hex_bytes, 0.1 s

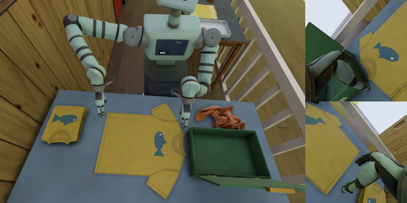R -233 750 419, 0 100 0, 2 0 -100, 73, tips 13 -3 104, 18 81 105, 3 84 105. L 198 742 354, 1 100 0, -1 0 100, 72, tips 13 1 105, 18 -81 107, 3 -85 105. Base. Camera 1697, 4 85 53, 100 -5 0

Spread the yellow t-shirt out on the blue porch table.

80A82D89E8008008003448007937F28008327F08008008007F881A8A980581280D2B97F48737EE7FF79A7EC8007EB7FD800800800
